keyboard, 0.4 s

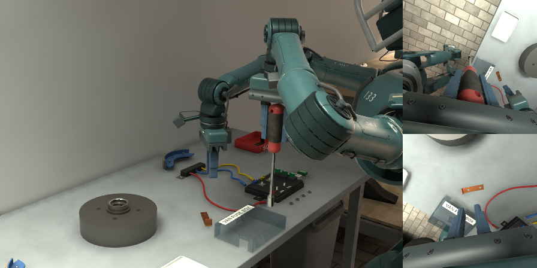R 38 509 1246, 1 100 0, -21 0 98, 20. L 163 342 1047, 0 100 0, -88 0 47, 34. Base. Camera 652, 1 31 95, 100 -2 0

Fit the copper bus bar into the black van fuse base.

L> x34 B 1 6 2.0
